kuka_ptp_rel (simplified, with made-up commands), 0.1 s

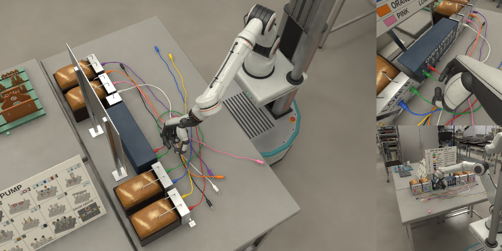R joints -28 24 86 -44 61 113, 728 271 72, 38 45 -81, 27 -89 -37, 9, tips 24 45 155, 25 89 157, 9 62 106, -14 57 94, -30 55 85. Torso joints 351. Base. Camera 1110 931 1583, -29 -42 -86, -86 51 4

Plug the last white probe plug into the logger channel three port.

PTP_REL {A1 -0.44, A2 -0.68, A3 1.42, A4 0.13, A5 -2.60, A6 -1.63}
GRIP(9.5)
